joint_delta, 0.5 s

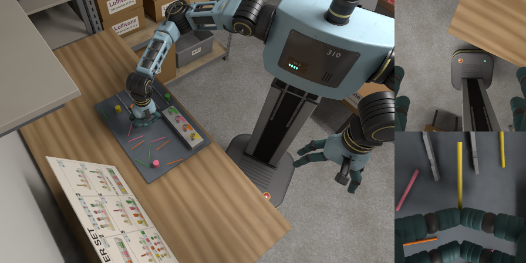R joints -20 68 6 101 -112 77 41, 374 -473 41, 5 3 -100, -83 55 -3, 0, tips 19 -5 108, 19 6 108, -19 6 108, -19 -6 108. L joints 102 37 -76 102 -76 109 -22, 434 126 370, 0 0 -100, 0 -100 0, 112, tips 19 66 131, 19 -66 131, -19 -66 131, -19 66 131. Torso joints 783. Base. Camera 830 -38 965, -48 -22 -85, -48 88 4

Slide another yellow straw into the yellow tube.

R292173846787596403487500t500505497i500492494m500492494r500508494 L500499500499499500499500 B500500500
